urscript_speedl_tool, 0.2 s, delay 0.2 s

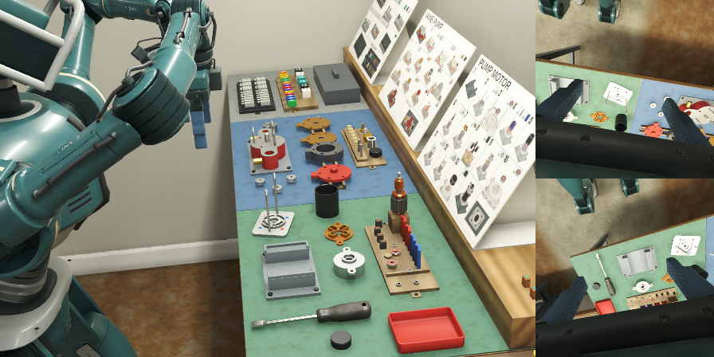R -158 485 1190, 0 100 0, -2 0 100, 110. L -218 523 1419, 0 100 0, -2 0 100, 110. Base. Camera 845, -3 45 89, 100 8 0

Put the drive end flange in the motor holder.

speedl(in_tool([0.000, 0.000, 0.000, 0.00, 0.00, 0.00]), a=5) # right
rq_move(0) # right
speedl(in_tool([0.000, 0.000, 0.000, 0.00, 0.00, 0.00]), a=5) # left
rq_move(0) # left
set_base([0.089, 0.178, 0.08])
